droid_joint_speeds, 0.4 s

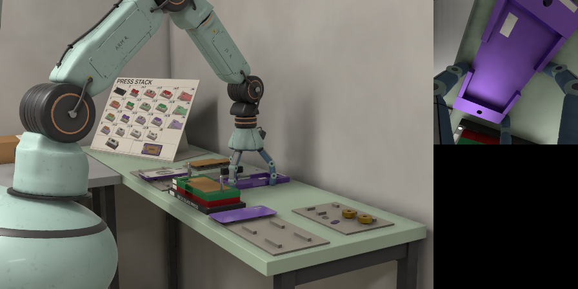R joints 10 32 98 2 40 102, 486 -91 13, 0 0 -100, -40 -92 0, 125, tips 0 -70 147, 61 35 146, -61 35 146. Torso joints 206. Base. Camera -693 -953 374, 76 62 -17, 63 -78 -2

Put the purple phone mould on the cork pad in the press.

[0.00, 0.00, 0.00, 0.00, 0.00, 0.00, 0.29, 0.000, 0.046, 0.005, -0.031, -0.017, 0.002, 0.015, -0.010, 0.002, 0.000, 0.000, 0.000, 0.000]
